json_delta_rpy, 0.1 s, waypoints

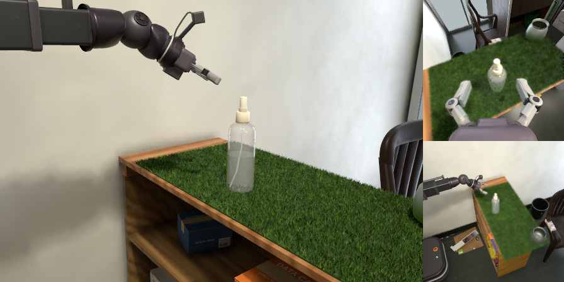R 818 -47 530, 79 -34 -52, -39 -92 0, 70. Camera 312 -675 614, 60 75 -27, 78 -62 2

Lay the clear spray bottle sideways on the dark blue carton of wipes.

{"arm": {"position": {"x": -0.1, "y": 0.0, "z": -45.9}, "rotation": {"roll": -0.2, "pitch": -0.9, "yaw": -0.3}}}
